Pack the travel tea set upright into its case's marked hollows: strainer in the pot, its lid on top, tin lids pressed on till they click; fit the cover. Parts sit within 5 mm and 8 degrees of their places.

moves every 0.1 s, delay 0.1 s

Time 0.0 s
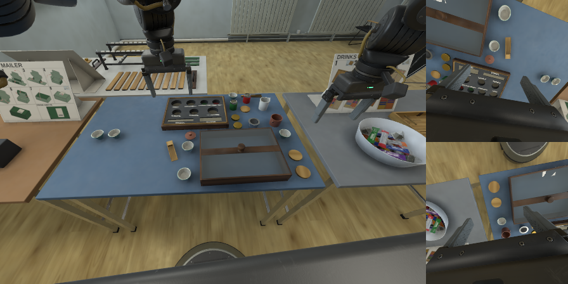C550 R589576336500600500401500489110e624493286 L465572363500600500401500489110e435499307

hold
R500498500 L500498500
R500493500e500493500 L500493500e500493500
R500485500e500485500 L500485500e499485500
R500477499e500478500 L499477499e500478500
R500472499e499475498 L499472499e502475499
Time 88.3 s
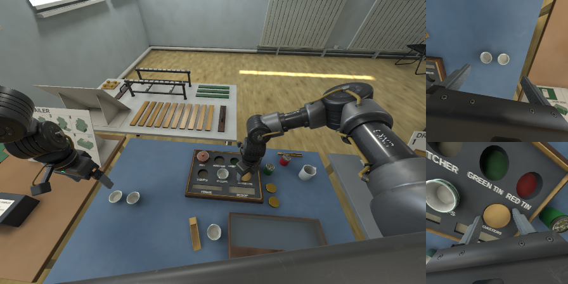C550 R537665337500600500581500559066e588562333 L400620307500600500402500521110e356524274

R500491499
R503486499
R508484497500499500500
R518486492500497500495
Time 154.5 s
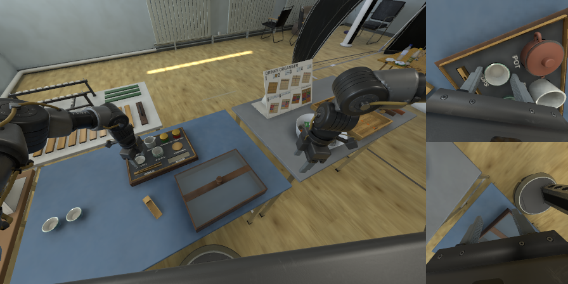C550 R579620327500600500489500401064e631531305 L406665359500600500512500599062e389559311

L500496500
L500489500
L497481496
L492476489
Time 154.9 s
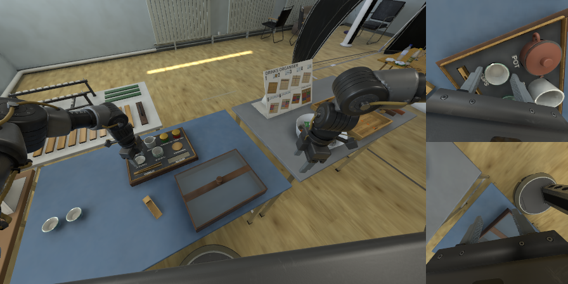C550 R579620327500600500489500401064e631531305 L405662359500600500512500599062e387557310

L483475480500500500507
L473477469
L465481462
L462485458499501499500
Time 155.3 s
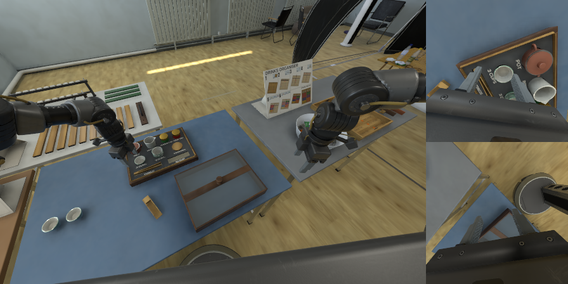C550 R579620327500600500489500401064e631531305 L398653350500600501512499599069e373549301

L462489457
L461492456
L462493456
L461495456e466501453
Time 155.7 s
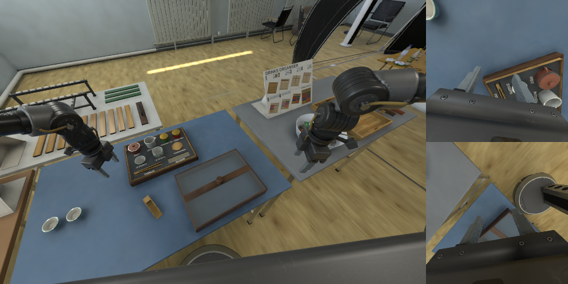C550 R579620327500600500489500401064e631531305 L383649333501600500512500599069e358546285

L461496455500501500500e467508448
L461498456
L461500456
L461501457499501501500
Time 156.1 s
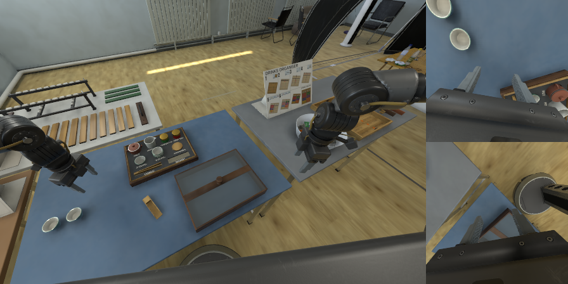C550 R579620327500600500489500401064e631531305 L367648316501600500513499599069e346548264

L461503456
L462505456
L462508457500500500500
L463512459
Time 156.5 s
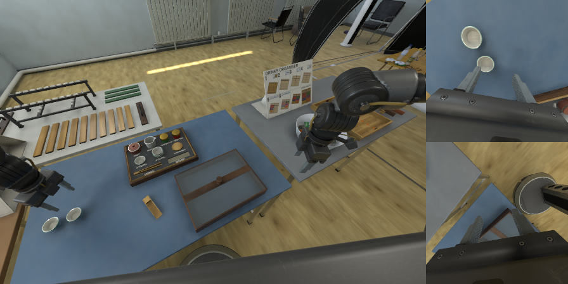C550 R579621327500600500489500401064e631531305 L352649299500600500514500599069e340551245

L469517466
L478522475
L488521486
L495517495
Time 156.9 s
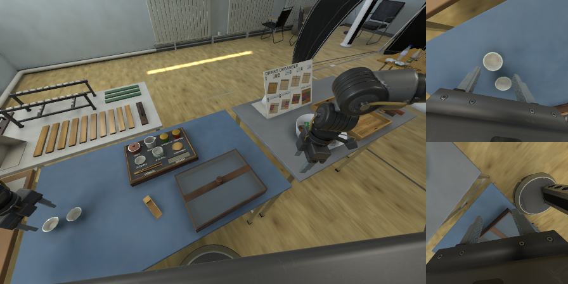C550 R579620327500600500489500401064e631531305 L341656287500600500514500599069e339554236

L499511499
L501505500500501500500
hold
hold
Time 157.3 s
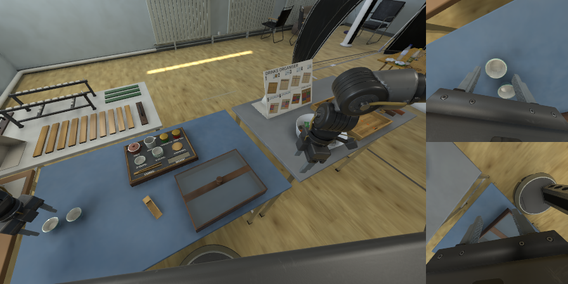C550 R579620327500600500489500401064e631531305 L341660286500600500515500599069e339555237

hold
L499505499
L499510498
L499515498
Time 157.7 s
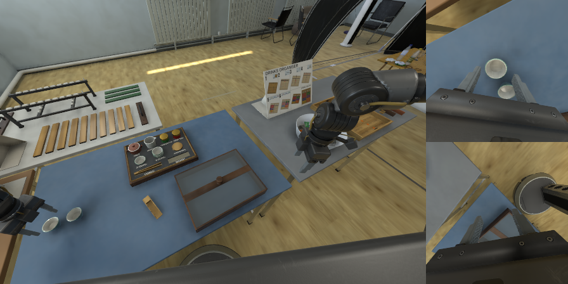C550 R579620327500600500489500401064e631531305 L340662286500600500515500599069e339555237

L500515499e501507506
L500513499e501508503
L500508500e501508500
L500504500e500503501
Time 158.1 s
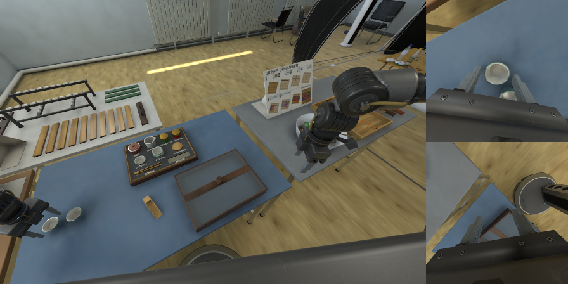C550 R579620327500600500489500401064e631531305 L340667285500600500515500599069e340558238

hold
hold
L500499500500500500481
L500500500
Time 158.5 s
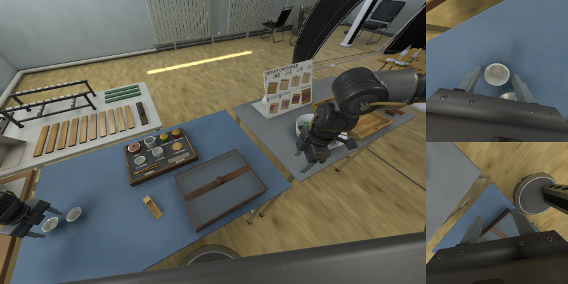C550 R579621327500600500489500401064e631531305 L340667285500600500515500599069e340558239

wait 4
L500500500500500500496
hold
hold
L500493500
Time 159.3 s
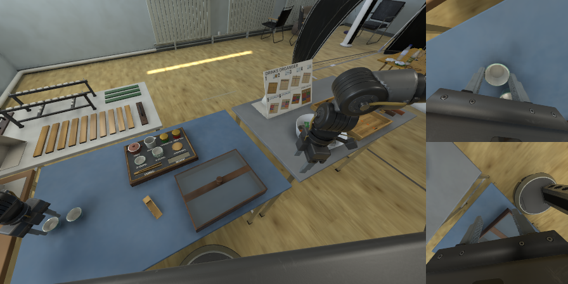C550 R579621327500600500489500401064e631531305 L340667286500600500515500599052e340558239

L502485501
L508474509
L516468518
L526468529
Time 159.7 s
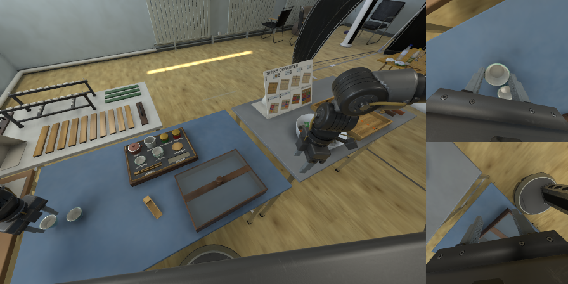C550 R579620327500600500489500401064e631531305 L344657290500600500515500599052e340556238

L532473536499499500500
L536478541
L537482542
L538486542
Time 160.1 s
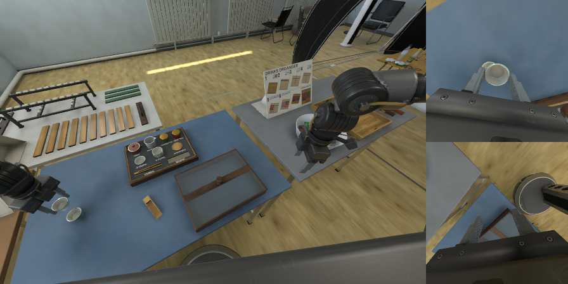C550 R579621327500600500489500401064e631531305 L356649303500600499514501599052e342554251

L538488543e516493547
L538490543e519493549
L539491543501500500500e520493547
L539492544
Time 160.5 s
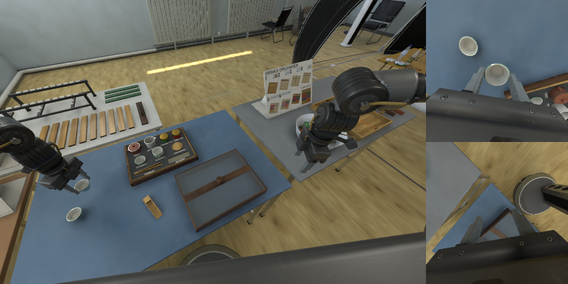C550 R579620327500600500489500401064e631531305 L371645320500600499514501599052e349551270

L539494544501499500500
L538497544
L539499543
L539500544
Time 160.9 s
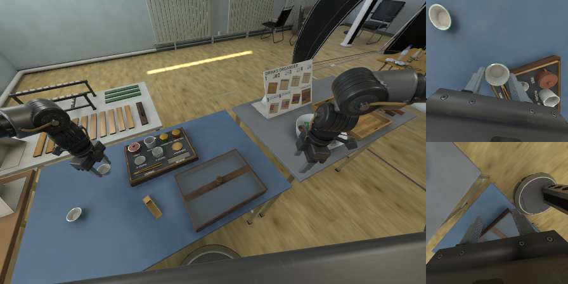C550 R579621327500600500489500401064e631531305 L387644338500600500513500599052e361551288

L538503543
L537507542
L533511538
L526517528
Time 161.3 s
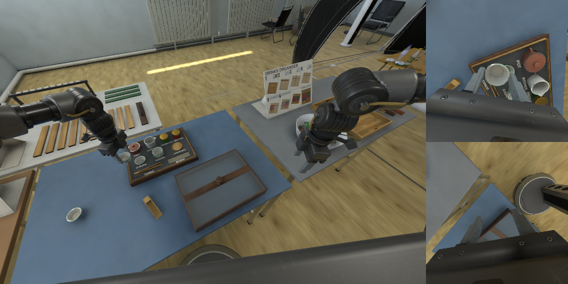C550 R579621327500600500489500401064e631531305 L401646354500600500513500599052e377554303

L517521518
L507519508
L502514503
L500507500
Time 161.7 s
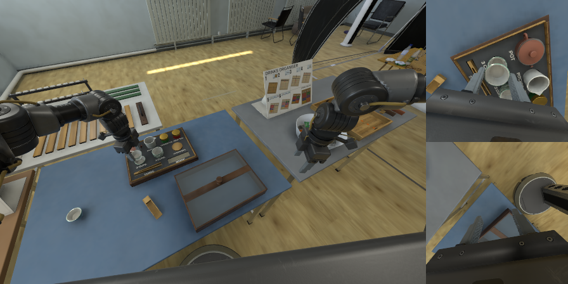C550 R579621327500600500489500401064e631531305 L406654359500600500513500599052e384559308

L499503500500499500500
hold
L500499500
hold
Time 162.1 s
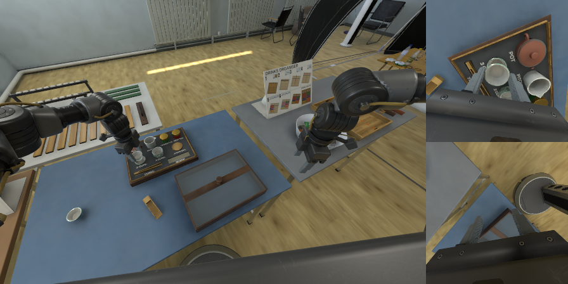C550 R579621327500600500489500401064e631531305 L405654359500600500513500599052e384560308

hold
hold
L500506499
L500512499
L501517499
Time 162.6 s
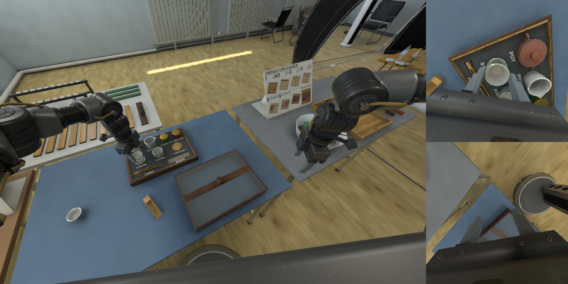C550 R579621327500600500489500401064e631531305 L405656359500600500513500599052e384561308

L500517500
L500514500
L500509500
hold
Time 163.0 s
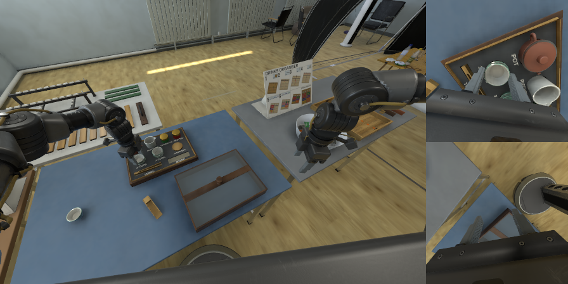C550 R579621327500600500489500401064e631531305 L406662359500600500512500599052e386565308

hold
hold
L500500500500500500510
hold
hold
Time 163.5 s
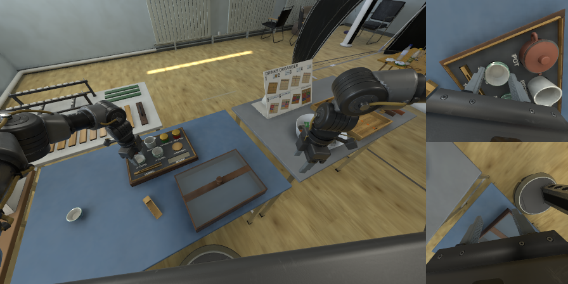C550 R579621327500600500489500401064e631531305 L406662359500600500513500599059e386565308

hold
L500498500
L500492500e498491499
L499484498
L494478492
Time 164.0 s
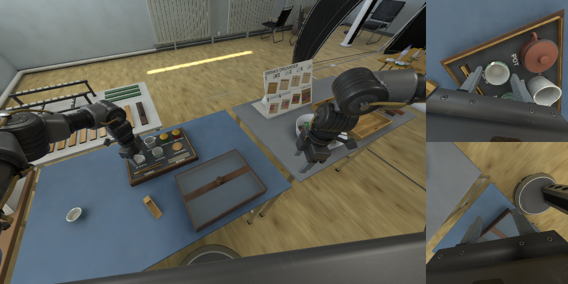C550 R579621327500600500489500401064e631531305 L406660359500600500513500599062e385562308

L488476483500500500506
L477478470
L469481459
L464487452
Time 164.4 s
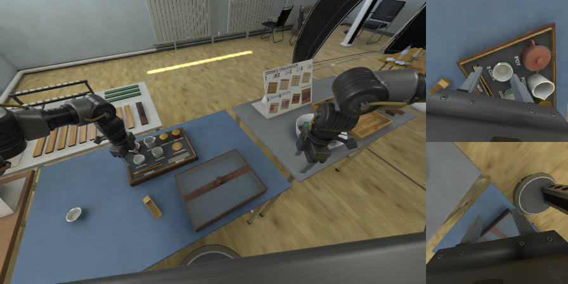C550 R579621327500600500489500401064e631531305 L399652351500600501513500599068e372556299

L464490450499499500500
L464494450
L464496452e465493454
L463499451
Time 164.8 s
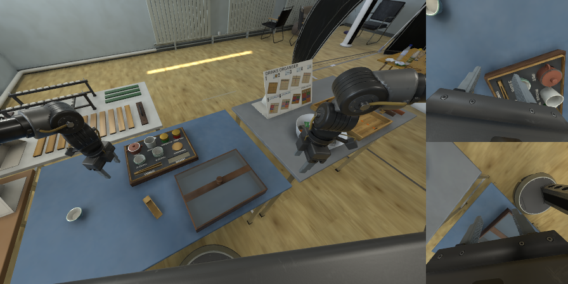C550 R579620327500600500489500401064e631531305 L383648329500600500512500599068e356554282

L463501450500499499500
L463503450
L464505451
L465509452
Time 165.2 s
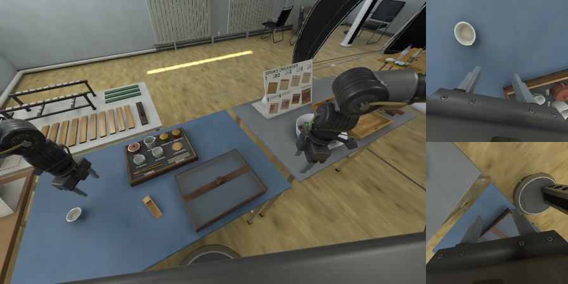C550 R579620327500600500489500401064e631531305 L371649312501600501511499599068e345554260

L468513456
L475519465
L483522477
L491521488
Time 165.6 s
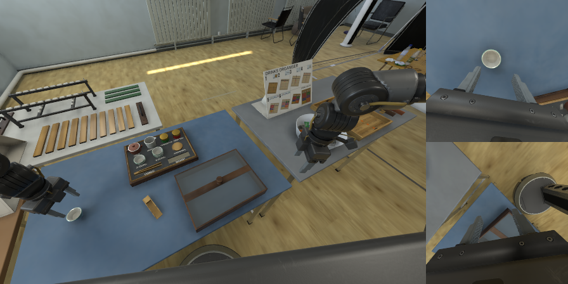C550 R579620327500600500489500401064e631531305 L359654297501600500511500599068e341556246

L497515496500499501500
L499508500
L500503500
hold
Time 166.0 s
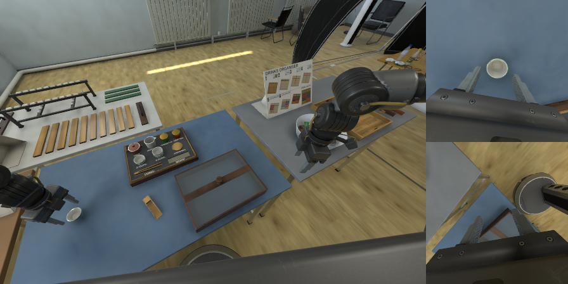C550 R579621327500600500489500401064e631531305 L358660294500600500510500599068e341558246

hold
L500505500
L500510501
L500515501
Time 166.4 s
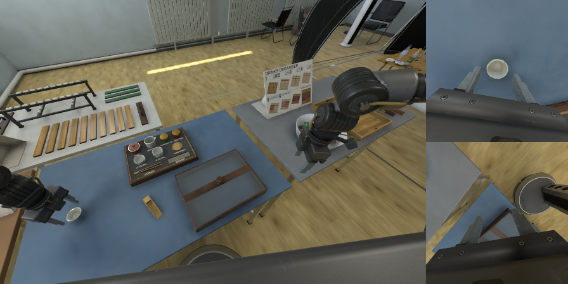C550 R579620327500600500489500401064e631531305 L358661295500600500510500599068e341558247

L501516501
L500513500
L500508500
L500503500
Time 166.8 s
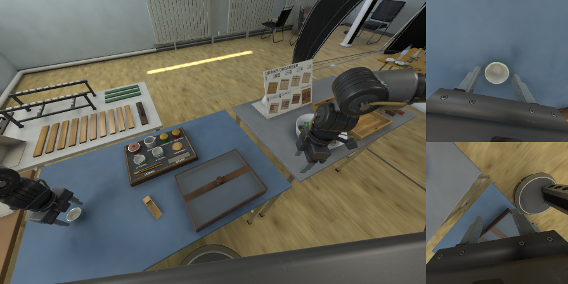C550 R579620327500600500489500401064e631531305 L358667295500600500510500599068e342560249

hold
hold
L500500500500500500481
hold
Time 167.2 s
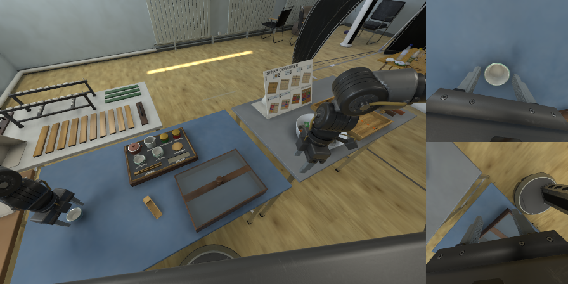C550 R579620327500600500489500401064e631531305 L358667295500600500510500599068e342560249

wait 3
L500500500500500500496
hold
hold
L500493500e499494499
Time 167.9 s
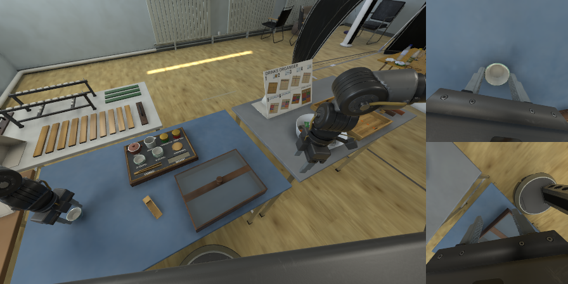C550 R579620327500600500489500401064e631531305 L358667295500600500510500599052e342560249

L502485502
L509476512
L517472522
L526472534499501500500
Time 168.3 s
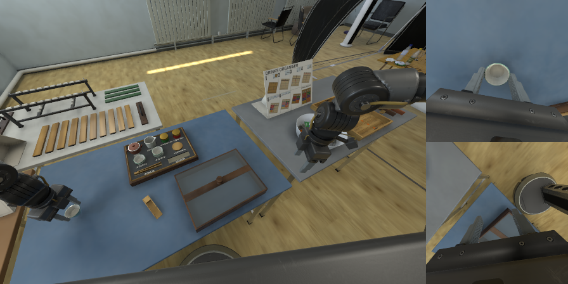C550 R579620327500600500489500401064e631531305 L361659299500600501510499599052e342557251

L531474542
L534478546499501500500
L535481547500501500500
L535484547
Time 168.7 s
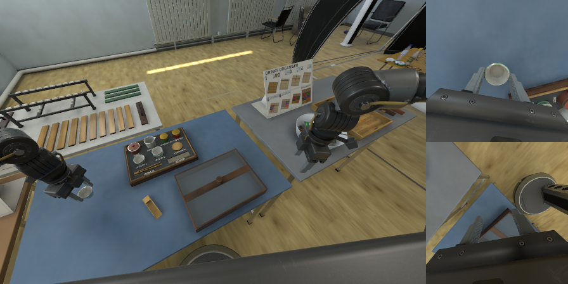C550 R579620326500600500489500401064e631531305 L374650316500600500511500599052e348554268

L535486547500501500500e527493550
L536488547e531492548
L536489548500501500500e534492547
L536491548501501500500
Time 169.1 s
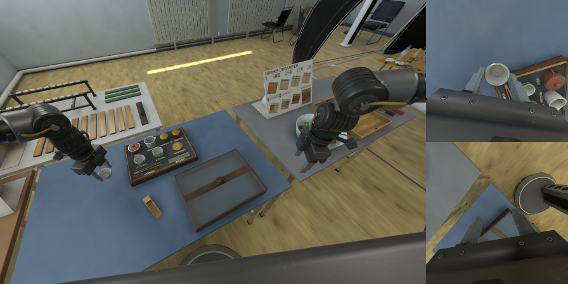C550 R579621327500600500489500401064e631531305 L388645335500600499512501599052e360552287

L536494548
L535498547500501500500
L532503543500501500500
L526510533
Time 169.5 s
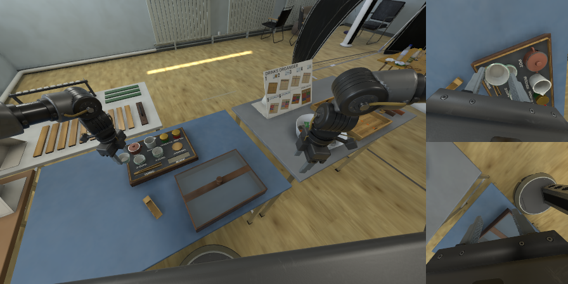C550 R579621327500600500489500401064e631531305 L401644353500600499514501599052e376553303

L517516522501501500500
L508518510
L501514503
L499508500
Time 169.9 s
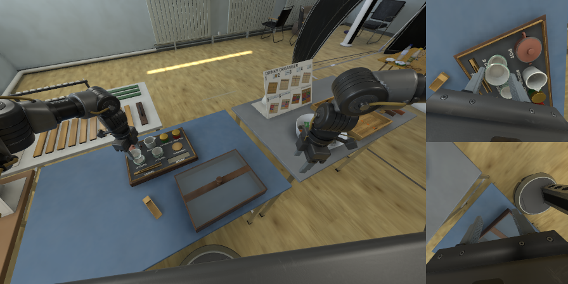C550 R579621327500600500489500401064e631531305 L406651359500600500515500599052e383557308

hold
hold
hold
hold
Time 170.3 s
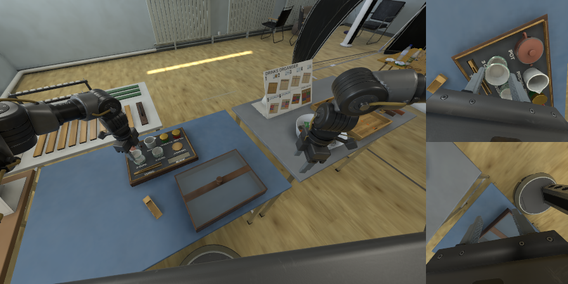C550 R579621327500600500489500401064e631531305 L406651359500600500515500599052e383557308

hold
hold
L501503501
L502507501
L502512501
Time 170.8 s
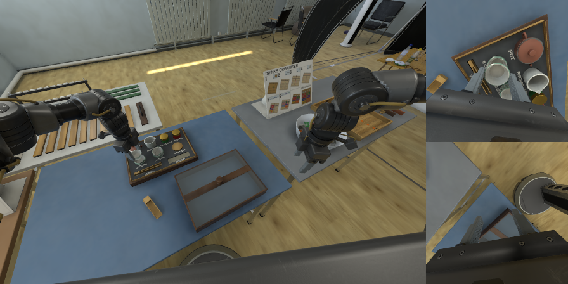C550 R579621327500600500489500401064e631531305 L406652359500600500515500599052e384558308

L500515501
L500515500
L500513500
L500508500
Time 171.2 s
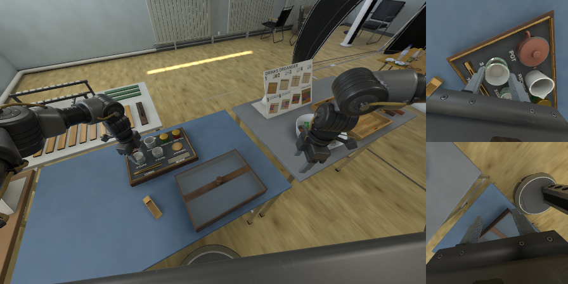C550 R579621327500600500489500401064e631531305 L406658359500600500515500599052e386562309

L501505500
L501502500
L500501500
hold
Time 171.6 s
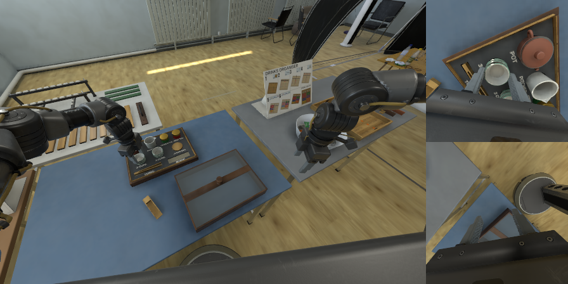C550 R579621327500600500489500401064e631531305 L406660359500600500515500599052e386563309

hold
hold
L500500500500500500510
hold
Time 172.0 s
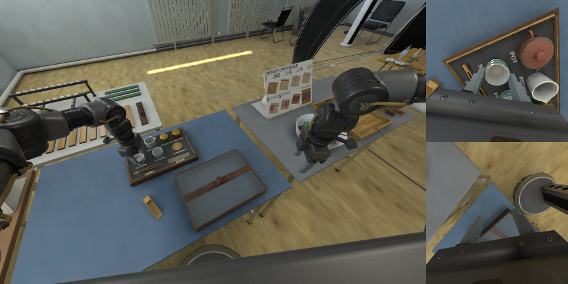C550 R579621327500600500489500401064e631531305 L406660359500600500515500599055e386563309

hold
hold
L500498500
L500493500
L501486499
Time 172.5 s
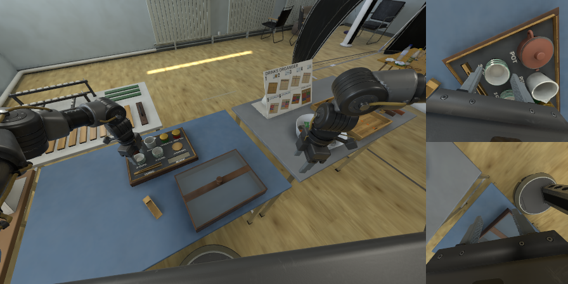C550 R579621327500600500489500401064e631531305 L406659359500600500515500599062e386562309

L503481493500502500500
L507481485500505500482
L513485472500509500500e482486489
L520489459499513500500e481487487
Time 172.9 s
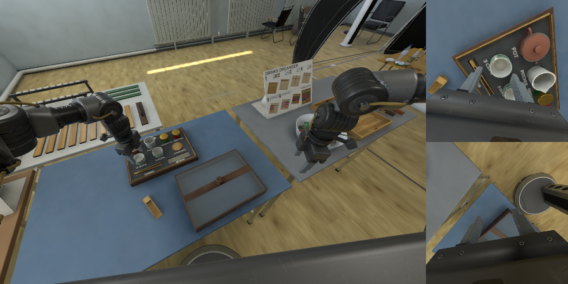C550 R579621327500600500489500401064e631531305 L409652354500600500521500598060e381557306

L524494450499516500500
L526498447499517500500
L526503446500517500500
L526505446500517500500
